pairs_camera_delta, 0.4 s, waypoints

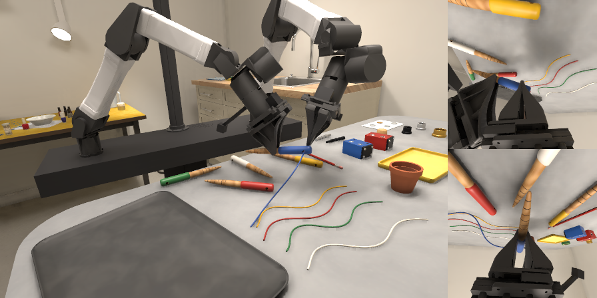R 126 1 647, 60 80 2, 53 -42 74, 15. L 208 -14 620, -41 91 4, 82 39 -43, 0. Camera 312, -6 -94 -34

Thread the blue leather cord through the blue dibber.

R: position x=-17 y=+7 z=-24 rotation rx=+0.0 ry=+0.0 rz=+0.2 grip=-5 | L: position x=+17 y=-14 z=+21 rotation rx=+0.0 ry=-0.3 rz=-0.7
